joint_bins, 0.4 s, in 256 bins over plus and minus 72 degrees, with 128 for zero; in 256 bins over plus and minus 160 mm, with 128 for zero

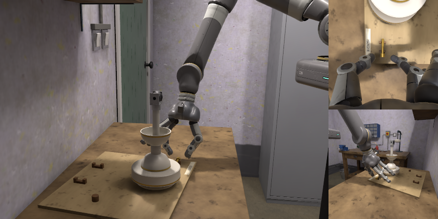R joints 53 59 29 110 -14 17 -2, 547 -144 55, 22 30 -93, 86 -50 4, 42, tips 0 -34 176, 30 125 157, 0 31 178, -30 122 159. Torso joints 916. Camera 856 937 482, -22 -94 -24, -97 23 1

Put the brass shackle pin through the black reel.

126 132 127 126 128 126 129 18 128 135 128 128 128 128 128 120 128 128 128 128 128
